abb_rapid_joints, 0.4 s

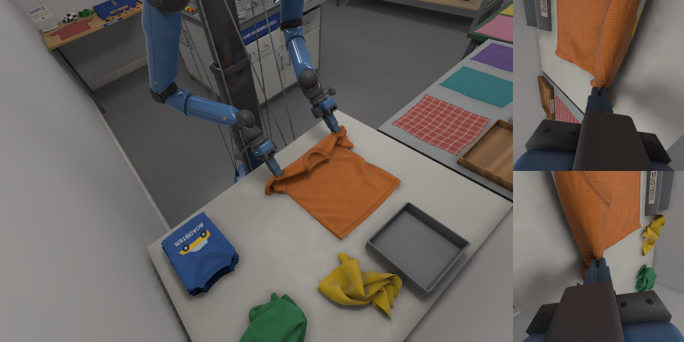R joints -30 -37 117 -30 -44 -45, 336 -156 67, 69 0 -72, 72 0 69, 5. L joints -32 -37 116 -31 -45 -43, 336 153 68, 69 0 -72, -72 -1 -69, 4. Torso joints 771. Base. Camera 798 -467 796, -56 28 -78, 61 78 -16
T_ROB_R: MoveAbsJ [-30.2,-36.9,116.5,-29.8,-44.1,-44.8], vmax, fine, tool0;
T_ROB_R: g_MoveTo 4.6;
T_ROB_L: MoveAbsJ [-31.7,-36.7,116.4,-31.1,-44.7,-42.6], vmax, fine, tool0;
T_ROB_L: g_MoveTo 3.5;
Set_torso [770.6];
Set_base [0.0,0.0,0.0];

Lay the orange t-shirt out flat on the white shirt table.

T_ROB_R: MoveAbsJ [-37.3,-38.4,111.3,-38.2,-42.4,-30.9], vmax, fine, tool0;
T_ROB_R: g_MoveTo 6.3;
T_ROB_L: MoveAbsJ [-39.4,-38.2,111.3,-39.4,-43.6,-28.3], vmax, fine, tool0;
T_ROB_L: g_MoveTo 0.0;
Set_base [0.0,0.1,0.0];
